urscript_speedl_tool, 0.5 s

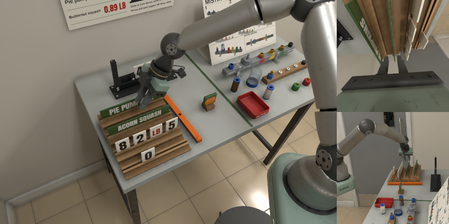R -69 646 571, -45 86 -24, 48 1 -88, 24. Camera 807, 3 77 64, 100 -4 0

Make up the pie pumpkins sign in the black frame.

speedl(in_tool([-0.044, 0.121, 0.069, -0.01, -0.12, 0.01]), a=5)
rq_move(200)
